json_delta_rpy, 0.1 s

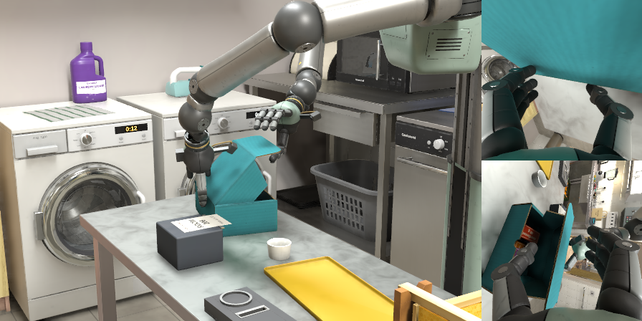R 429 -49 201, 49 78 -39, 24 31 92, 80, tips 0 -50 145, 23 48 147, 0 47 147, -23 47 147. L 608 -26 96, -5 -50 -86, -6 86 -50, 80, tips 0 50 145, 23 -48 146, 0 -48 146, -23 -48 147. Base. Camera 645 1621 584, -8 -97 -25, -100 9 -1

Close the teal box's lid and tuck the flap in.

{"right": {"position": {"x": -10.1, "y": -2.5, "z": 1.5}, "rotation": {"roll": -2.4, "pitch": 0.3, "yaw": 2.4}, "grip": 0.64}, "left": {"position": {"x": -0.5, "y": -0.3, "z": 0.3}}}
